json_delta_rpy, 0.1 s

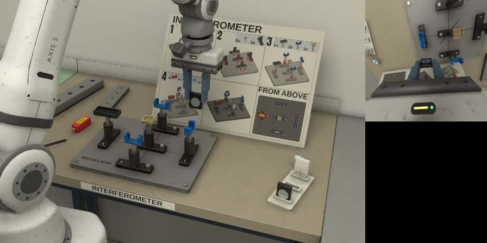R 511 -208 152, 0 0 -100, 15 99 0, 31. Base. Camera -489 -426 670, 84 21 -50, 25 -97 1

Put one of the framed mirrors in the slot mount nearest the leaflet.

{"arm": {"position": {"x": 10.0, "y": 22.6, "z": -1.4}, "rotation": {"roll": 0.4, "pitch": -0.2, "yaw": 0.9}, "grip": 0.21}}
